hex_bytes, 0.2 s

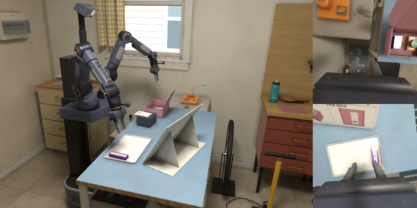R -189 619 1274, 22 97 -8, -38 1 -92, 49. L 14 564 2190, 20 98 -6, -29 0 -96, 34. Base. Camera 776, 0 34 94, 100 -1 0

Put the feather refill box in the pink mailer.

78D980A3C7FC82E8098D9800800800800800800B0D800800800
